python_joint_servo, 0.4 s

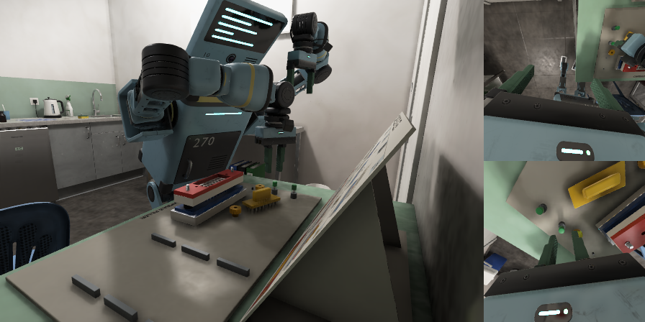R joints 136 21 -100 107 -75 82 -79, 441 -42 91, -1 -1 -100, -30 -95 1, 28. L joints 160 41 -87 109 -50 107 -105, 371 177 322, 0 0 -100, 0 -100 0, 110. Torso joints 378. Base. Camera 898 -627 282, -69 68 -23, 70 71 2
right.servo_j([2.381, 0.359, -1.745, 1.859, -1.312, 1.436, -1.380])
right.gripper.move(0.028)
left.servo_j([2.794, 0.720, -1.513, 1.897, -0.867, 1.867, -1.837])
left.gripper.move(0.110)
torso.move(0.378)
base.move(0.000, 0.000, 0.000)

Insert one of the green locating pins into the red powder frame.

right.servo_j([2.360, 0.338, -1.747, 1.843, -1.334, 1.422, -1.417])
